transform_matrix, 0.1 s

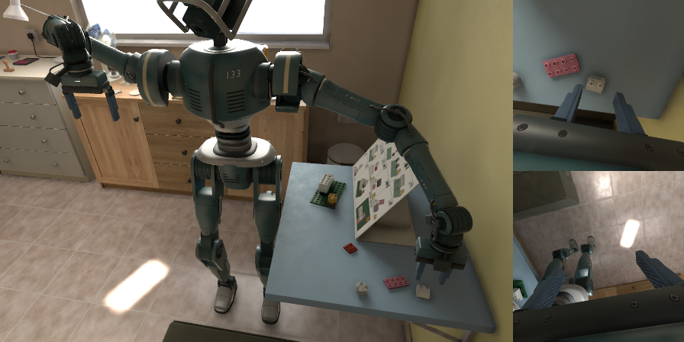R 292 -297 447, 0 0 -100, 0 -100 0, 110. L 397 640 69, -1 -1 -100, 8 100 -1, 48. Base. Camera 1065 333 862, -79 -18 -58, -20 98 -4
right matrix: 1.000 -0.001 0.001 0.292 -0.001 -1.000 0.000 -0.297 0.001 0.000 -1.000 0.447; gripper: 0.110
left matrix: -0.997 0.079 -0.008 0.397 0.079 0.997 -0.012 0.640 0.007 -0.013 -1.000 0.069; gripper: 0.048
base: 0.000 0.000 0.000

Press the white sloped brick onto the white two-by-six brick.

right matrix: 1.000 -0.002 0.001 0.292 -0.002 -1.000 0.000 -0.297 0.001 0.000 -1.000 0.447
left matrix: -0.998 0.064 -0.004 0.397 0.064 0.998 -0.005 0.641 0.004 -0.005 -1.000 0.063
